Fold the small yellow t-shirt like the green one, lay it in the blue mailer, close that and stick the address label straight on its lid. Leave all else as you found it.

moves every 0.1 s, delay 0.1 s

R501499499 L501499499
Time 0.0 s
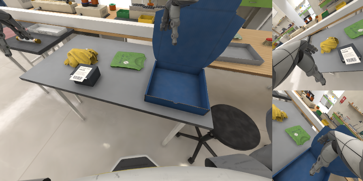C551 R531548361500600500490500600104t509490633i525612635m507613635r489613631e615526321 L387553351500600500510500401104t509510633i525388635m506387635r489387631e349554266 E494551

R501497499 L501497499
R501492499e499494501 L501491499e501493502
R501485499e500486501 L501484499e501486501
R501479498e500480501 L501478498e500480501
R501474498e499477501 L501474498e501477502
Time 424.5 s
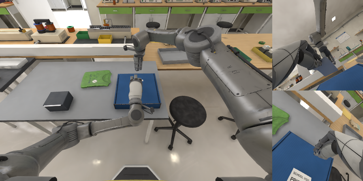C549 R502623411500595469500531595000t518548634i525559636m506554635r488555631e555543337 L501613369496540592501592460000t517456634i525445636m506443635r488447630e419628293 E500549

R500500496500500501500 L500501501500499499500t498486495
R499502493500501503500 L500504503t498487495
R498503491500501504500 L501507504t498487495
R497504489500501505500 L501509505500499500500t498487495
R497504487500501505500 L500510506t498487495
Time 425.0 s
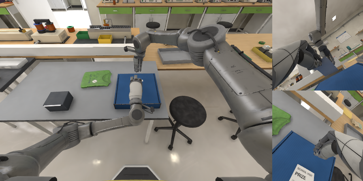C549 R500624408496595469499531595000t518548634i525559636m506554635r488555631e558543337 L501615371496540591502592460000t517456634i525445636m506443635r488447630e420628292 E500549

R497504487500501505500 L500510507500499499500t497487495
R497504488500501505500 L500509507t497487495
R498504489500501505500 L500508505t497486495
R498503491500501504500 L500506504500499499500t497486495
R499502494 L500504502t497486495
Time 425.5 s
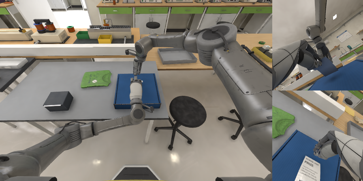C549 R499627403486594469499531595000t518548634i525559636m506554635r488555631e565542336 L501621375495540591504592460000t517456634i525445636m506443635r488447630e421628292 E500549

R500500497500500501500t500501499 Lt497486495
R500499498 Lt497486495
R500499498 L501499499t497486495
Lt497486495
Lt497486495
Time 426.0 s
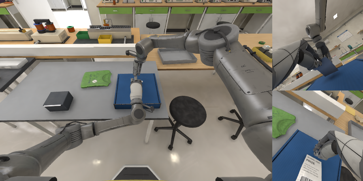C549 R498627402485594469498531595000t518547633i525558636m506554635r488555631e567542336 L501622376494540591505591460000t517456634i525445636m506443635r488447630e422629292 E500549

R500500498 L500500499t497486495
R499501496 L501501499t497486495
R499502495 L502502499500499500500t497486495
R500502495 L502503499t497486495
R500503495 L501504499499499500500t497486495e503499502
R499503494t500502500 L500504498498499500500t497486495
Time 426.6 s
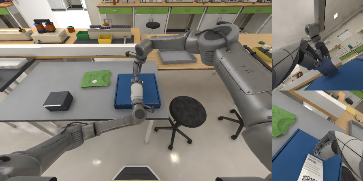C549 R498628400485594469498531595000t518547633i525558636m506554635r488555631e567542336 L502623376493540591505591460000t517456634i525445636m506443635r488447630e424629292 E500549

R499502494 L500504498498499500500t497486495
R499501495 L500505496497500500500t497486495m500506497
R499501495 L500504495497500500500t497486495
R499502495 L500504495497500500500t497486495
R500502496 L500504495497500500500t497486495
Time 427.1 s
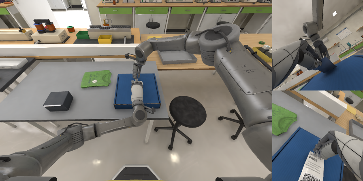C549 R497630398485594469498531595000t518547634i525558636m506554635r488555631e567542336 L502626374493545589506589456000t517456634i525445636m506443635r488447630e424630291 E500549

R500502495 L500505495497500499500t497486495
R500502495 L500505495497500499500t497486495
R500502496 L500505495497500500500t497486495
R500503495 L500504496497500500500t497486495
R499503495 L500505497497500500500t497486495
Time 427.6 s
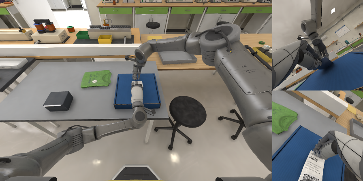C549 R497632396485594469498531595000t518547634i525558636m506554635r488555631e568543336 L502630372493550586506587450000t517456634i525445636m507443635r488447630e424632289 E500549

R499503495 L500505497497500500500t497486495
R500504495 L500505497497500499500t497486495
R500503496 L500504497497500499500t497486495
R500503496 L500504497497500500500t497486495
L500503498498500500500t497486495
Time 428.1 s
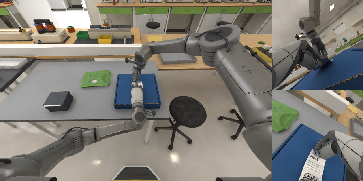C549 R497634394485594469498531595000t518547634i525558636m506554635r488555631e568543336 L502633371493555583507584445000t517456634i525445636m507443635r488447630e424633287 E500549

R500501497 L500501498499500500500t497486495
Lt497487495
Lt497486495
Lt497486495
Lt497486495
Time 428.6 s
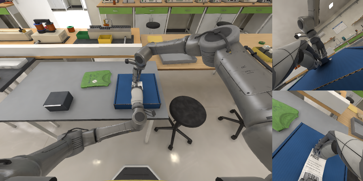C549 R497635394485594469498531595000t518547634i525558636m506554635r488555631e568543336 L502634371493557582507582444000t517456634i525445636m507443635r488447630e425633286 E500549

Lt497486495
Lt497486495
R499498499 Lt497486495
Lt497486495
R500499499 Lt497486495
Lt497486495
Lt497486495
R500499499 Lt497486495
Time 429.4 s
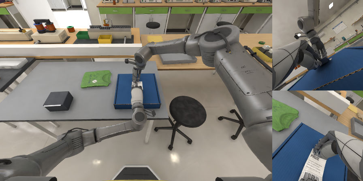C549 R497635394485594469498531595000t518547634i525558636m506554635r488555631e568543336 L502634371493557582507582444000t517456634i525445636m507443635r488447630e425633286 E500549

R500499498502500500500 Lt497486495
R500500497504500500500 Lt497486495
R500500496507500500500 Lt497486495
R501501495510500500500 Lt497486495
R501501494511500500500 Lt497486495
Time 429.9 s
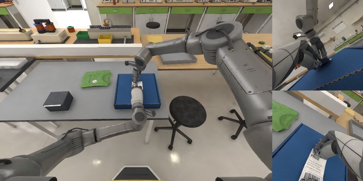C549 R497636393485596477498523597000t518547634i525558636m506554635r488555631e568541336 L502634371493557582507582444000t517456634i525445636m507443635r488447630e425633286 E500549

R501502494510500499500 Lt497486495
R501501495509500499500 Lt497486495
R500501496507500500500i500498499e491492500 Lt497486495
R500500497 Lt497486495
Lt497486495
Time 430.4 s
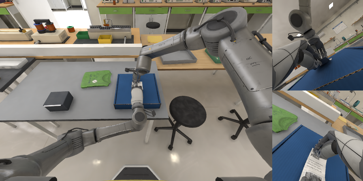C549 R497637392485599493498507600000t518547634i525559635m506554635r488555631e566533336 L502634371493557582507582444000t517456634i525445636m506443635r488447630e425633286 E500549

Lt497486495
Lt497486495
Lt497486495
R500501499i499497499 Lt497486495
R500502499 Lt497486495
R500502498 Lt497486495
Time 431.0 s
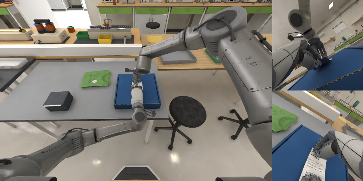C549 R497637392485599493498507600000t518548634i526559635m506553635r488555631e565532336 L502634371493557582507582444000t517456634i525445636m506443635r488447630e425633286 E500549

R500503498 Lt497486495
Lt497486495
Rt500501499 Lt497486495
R500503498500500500500 Lt497486495
Lt497486495
Rm500501501 Lt497486495m500505497
Lt497486495
R500504498 Lt497486495
Lt497486495
Lt497486495
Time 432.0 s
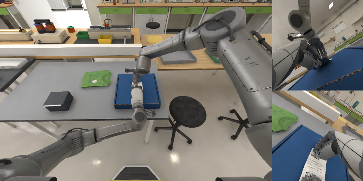C549 R497637393485599493498507600000t518547633i525558635m506552634r488555631e565533336 L502634371493557582507582444000t517456634i525445636m507443634r488447630e425633286 E500549

Lt497486495
Lt497486495
Lt497486495
Lt498488496i498508497m499504498
Lt499495498i499503499m500502499
Lt500501500i500499500m500499500
Lr500499500
Lt500501500i500499500m500499500r500498500
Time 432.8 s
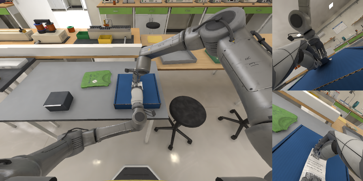C549 R497637393485599493498507600000t518547633i525558635m506552634r488555631e565533336 L502634371493557582507582444000t517457634i525444636m507443634r488447630e425633286 E500549

Lt500501500i500499500m500499500
Lt500503500i500498500m500497500r500497500
Lt499507500i500493500m500494500r500492500
Lt498510500i500489500m500492501r500490501
Lt498510500i500492500r500490501
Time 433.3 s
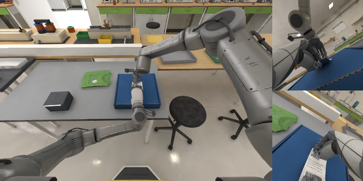C549 R497637393485599493498507600000t518547633i525558635m506552634r488555631e565533336 L502634371493557582507582444007t517461634i525440636m507438634r488441630e425633286 E500549

Lt499508500
R501503498
hold
L500499497t500501500
L500498494
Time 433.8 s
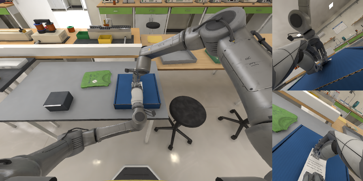C549 R497637392485599493498507600000t518547633i525558635m506552634r488554631e565533336 L502634371493557582507582444020t515470634i525433636m507433635r488433631e425633286 E500549

R500503498 L500497490499501500500t500499500e496500500
Ri499498500 L500497486t500501500i500497500m499497500r500497500
L500497484500501500500t500502500
L501497482
Rm500504502 L501497481500501501500m500499500
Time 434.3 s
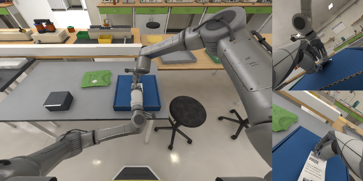C549 R497637392485599493498507600000t518545634i524556635m506550633r489554630e565533336 L502633366494557582506582443023t515470634i525431636m506431635r488430631e423634285 E500549

L501497481500502501500
L500498483
R501503500t501503499 L499499485500501501500e495501496
L500500485500501501500e495501497
R501504500t500502499i501500500 L501499484500502501500t500501500i500498500m500498500r500498500
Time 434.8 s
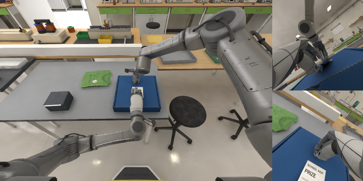C549 R497637392485599493498507600000t518545634i524556635m506551633r489554630e565533336 L502632357496557582503582443025t515471634i525431636m506430635r488430631e421635281 E500549

L500500483t500502500i500497500m500497500r500497500
R501503499 L500501482500501500500t500502500
Ri500501500 L500504483t500502500
L500505484500501500500
L500507488
